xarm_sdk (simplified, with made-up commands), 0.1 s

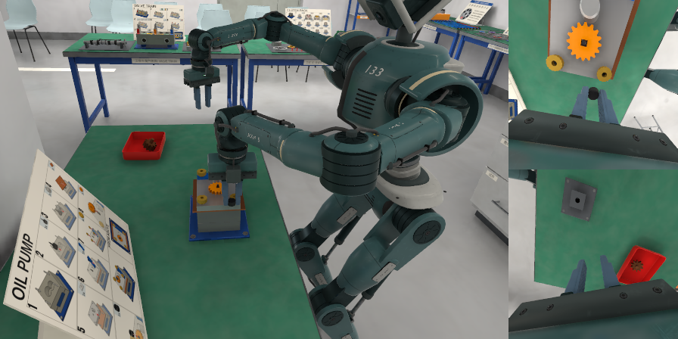R 515 -313 204, 0 0 -100, 88 47 0, 27. L 464 135 128, 0 0 -100, -100 3 0, 19. Base. Camera 544 818 638, -16 -84 -52, -99 16 4
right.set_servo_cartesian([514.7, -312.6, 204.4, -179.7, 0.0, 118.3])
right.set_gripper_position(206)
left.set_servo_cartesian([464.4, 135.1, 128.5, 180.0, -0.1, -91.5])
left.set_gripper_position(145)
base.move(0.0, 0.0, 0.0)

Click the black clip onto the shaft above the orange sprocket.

right.set_servo_cartesian([514.7, -313.0, 204.0, -179.7, 0.0, 118.3])
left.set_servo_cartesian([480.9, 92.5, 148.8, 180.3, -0.5, -91.5])
left.set_gripper_position(1)
base.move(0.0, -0.1, 0.0)
